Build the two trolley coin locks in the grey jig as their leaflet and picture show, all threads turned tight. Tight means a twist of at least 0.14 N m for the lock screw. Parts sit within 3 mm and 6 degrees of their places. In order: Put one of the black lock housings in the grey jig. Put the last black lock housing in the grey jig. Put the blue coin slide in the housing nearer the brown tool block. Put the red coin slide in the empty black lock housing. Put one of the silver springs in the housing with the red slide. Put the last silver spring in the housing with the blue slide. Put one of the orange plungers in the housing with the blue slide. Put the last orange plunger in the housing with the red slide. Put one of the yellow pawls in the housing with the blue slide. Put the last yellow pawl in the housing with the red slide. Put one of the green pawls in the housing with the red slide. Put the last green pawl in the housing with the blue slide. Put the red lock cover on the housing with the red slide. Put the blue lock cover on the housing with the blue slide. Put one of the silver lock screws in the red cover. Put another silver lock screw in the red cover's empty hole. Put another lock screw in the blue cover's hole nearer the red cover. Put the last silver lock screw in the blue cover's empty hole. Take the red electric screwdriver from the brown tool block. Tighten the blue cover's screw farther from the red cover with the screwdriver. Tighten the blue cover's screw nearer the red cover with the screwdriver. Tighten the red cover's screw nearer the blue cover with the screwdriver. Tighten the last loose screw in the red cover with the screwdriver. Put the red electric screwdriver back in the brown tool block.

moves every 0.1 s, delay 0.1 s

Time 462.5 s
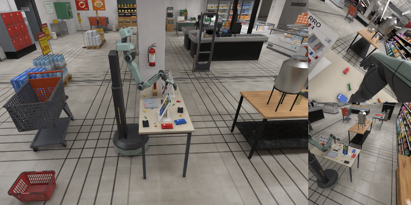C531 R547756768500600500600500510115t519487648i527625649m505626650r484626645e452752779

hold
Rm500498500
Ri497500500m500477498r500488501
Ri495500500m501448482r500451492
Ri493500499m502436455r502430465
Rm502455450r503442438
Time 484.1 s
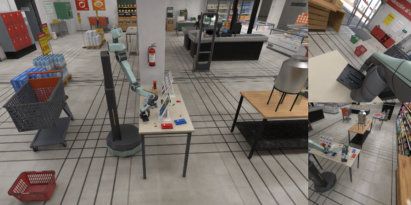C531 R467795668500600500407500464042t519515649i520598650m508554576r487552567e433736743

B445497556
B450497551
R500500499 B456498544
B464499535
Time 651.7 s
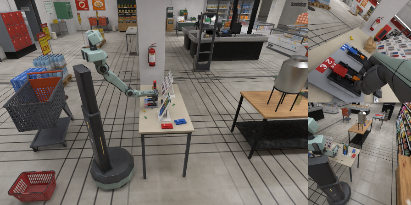C531 R496803754502600500500500600000t519542648i522568650m508554576r487552568e424725689

hold
hold
hold
hold
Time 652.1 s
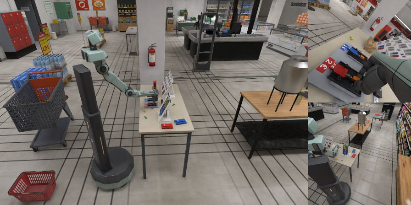C531 R496803754502600501500499600000t519542648i522568650m508554576r487552568e424725689

Rt502510497
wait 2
R500501500
R500499500
R500497501
R501496501
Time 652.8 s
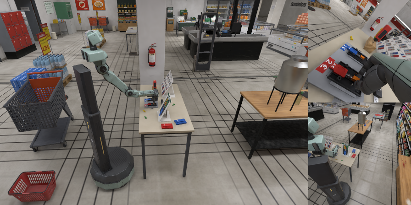C531 R495803754502600500500500600000t519542648i522568650m508554576r487552568e424725689

R501494500
R501495500
R501497500
hold
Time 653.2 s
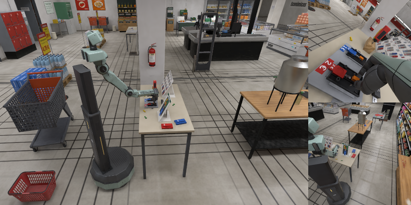C531 R496801754502600500500500600000t519542648i522568650m508554576r487552568e424725689

hold
hold
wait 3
R499501499500503500500
R499502498501505500500
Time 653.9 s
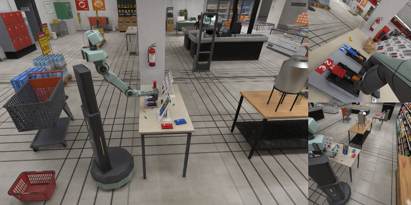C531 R496801754502600500500500600000t519542648i522568650m508554576r487552568e424725689

R499503499
R499503500500501500500
R500503500
R500503499
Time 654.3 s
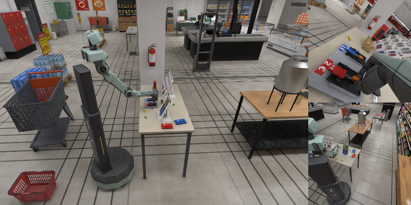C531 R496802754502600501505499600000t519542648i522568650m508554576r487552568e422726688

R500502500
hold
R500500501
R500500501
